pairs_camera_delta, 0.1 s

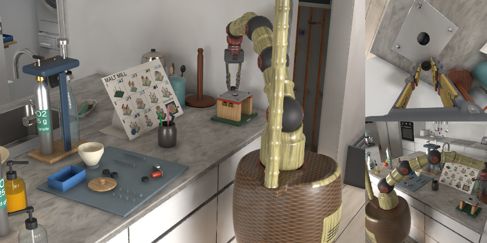R 249 -180 2775, 0 93 36, -100 0 -2, 26. Base. Camera 990, 0 -93 -36

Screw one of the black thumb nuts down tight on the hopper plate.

position x=+0 y=+0 z=+0 rotation rx=-0.1 ry=+28.0 rz=+10.9 grip=-7 | base forward=+0 left=+0 turn_left=+0.0
